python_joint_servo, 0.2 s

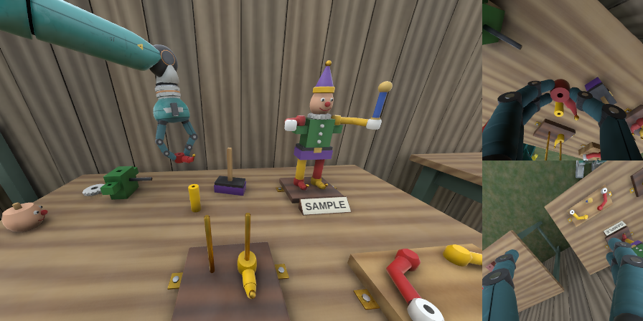R joints 120 69 -79 65 -73 113 115, 517 -339 1222, 0 0 -100, 0 100 0, 126, tips 0 -75 146, 12 74 147, -12 74 147. L joints 84 74 -81 76 -73 79 -14, 514 384 905, -8 -14 -99, 86 -52 0, 21, tips 0 18 146, 12 -19 146, -12 -22 147. Torso joints 472. Base. Head 25 22. Camera 192 39 1060, 84 39 -38, 42 -91 0
right.servo_j([2.093, 1.209, -1.377, 1.128, -1.271, 1.967, 2.001])
right.gripper.move(0.126)
right.move_thumb(0.000, -0.075, 0.146)
right.move_index(0.012, 0.074, 0.147)
right.move_middle(-0.012, 0.074, 0.147)
left.servo_j([1.464, 1.287, -1.411, 1.319, -1.266, 1.375, -0.240])
left.gripper.move(0.021)
left.move_thumb(0.000, 0.018, 0.146)
left.move_index(0.012, -0.019, 0.146)
left.move_middle(-0.012, -0.022, 0.147)
torso.move(0.472)
base.move(0.000, 0.000, 0.000)
head.move(0.436, 0.387)

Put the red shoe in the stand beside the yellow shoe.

right.servo_j([2.094, 1.210, -1.377, 1.129, -1.272, 1.967, 2.001])
left.servo_j([1.486, 1.328, -1.396, 1.528, -1.287, 1.397, -0.265])
left.gripper.move(0.006)
left.move_thumb(0.000, 0.007, 0.142)
left.move_index(0.012, -0.012, 0.144)
left.move_middle(-0.012, -0.013, 0.144)
head.move(0.434, 0.387)
